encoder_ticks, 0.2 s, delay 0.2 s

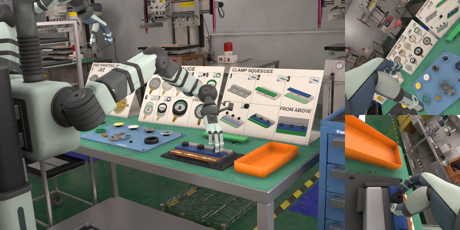R joints 117 7 5 68 74 -56 74, 484 -385 848, 0 0 -100, -73 -68 0, 35, tips 13 16 104, 20 64 105, 5 63 105, -8 34 55. L joints 170 17 56 86 74 -42 -27, 442 124 1218, 0 0 -100, -100 0 0, 81, tips 13 10 103, 18 -89 104, 3 -89 105, -11 -90 102. Torso joints 627. Base. Camera -610 -1126 1298, 74 63 -24, 64 -77 -6
3384,2125,2106,2818,2887,1416,2885,35,13,16,104,20,64,105,5,63,105,-8,34,55,3981,2237,2682,3025,2890,1572,1736,81,13,10,103,18,-89,104,3,-89,105,-11,-90,102,627,0,0,2048

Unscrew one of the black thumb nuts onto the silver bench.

3243,2102,1829,2577,2737,886,3248,35,13,16,104,20,64,105,5,62,105,-8,34,55,3981,2239,2684,3030,2891,1574,1739,81,13,10,103,18,-89,104,3,-89,105,-11,-90,102,628,0,0,2048
